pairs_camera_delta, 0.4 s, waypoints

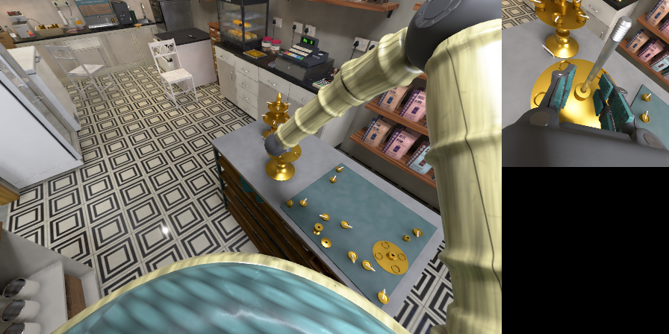R 161 -112 902, 30 -13 95, 92 28 -26, 42. Base. Camera 1647, 0 -67 -74

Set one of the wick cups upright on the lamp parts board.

position x=-6 y=+24 z=-60 rotation rx=+0.5 ry=-0.2 rz=-0.5 | base forward=+0 left=+0 turn_left=+0.0
